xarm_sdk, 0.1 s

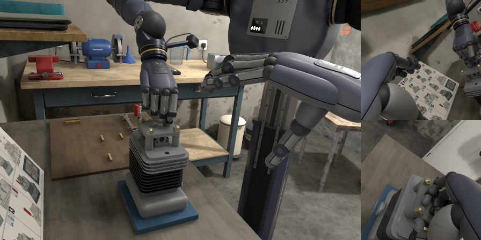R 469 -57 1054, 0 -1 -100, 51 86 -1, 11, tips 17 28 106, 17 66 108, 6 43 74, -10 40 66, -22 39 59. L 593 195 1166, 3 -65 -76, -4 76 -65, 96, tips 15 12 123, 21 -106 124, 4 -107 125, -13 -107 121, -28 -103 103. Base. Camera 895 335 1286, -72 -58 -36, -65 76 7
right.set_servo_cartesian([468.5, -56.9, 1053.6, -179.6, 0.1, 149.1])
right.set_gripper_position(98)
right.move_thumb(17.1, 28.5, 106.3)
right.move_index(17.2, 66.0, 108.2)
right.move_middle(6.3, 43.2, 73.9)
right.move_ring(-10.1, 40.3, 65.7)
right.move_little(-21.7, 39.4, 59.2)
left.set_servo_cartesian([593.4, 195.2, 1165.8, -139.8, 0.1, -177.3])
left.set_gripper_position(850)
left.move_thumb(15.3, 12.4, 122.9)
left.move_index(21.3, -105.8, 124.2)
left.move_middle(4.4, -106.6, 125.0)
left.move_ring(-12.6, -106.9, 121.5)
left.move_little(-27.9, -103.0, 103.0)
base.move(0.0, 0.0, 0.0)

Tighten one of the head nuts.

right.set_servo_cartesian([469.8, -56.0, 1053.3, -179.5, 0.0, 162.3])
right.set_gripper_position(96)
right.move_thumb(17.0, 28.4, 106.3)
right.move_index(16.8, 65.1, 108.1)
right.move_middle(6.3, 43.6, 73.4)
right.move_ring(-10.2, 40.2, 65.7)
right.move_little(-21.3, 39.3, 58.6)
left.set_servo_cartesian([593.8, 196.0, 1165.7, -139.8, 0.1, -177.3])
left.move_thumb(15.8, 11.6, 123.5)
left.move_index(21.3, -106.0, 124.3)
left.move_middle(3.9, -106.0, 125.4)
left.move_little(-28.1, -104.7, 102.5)
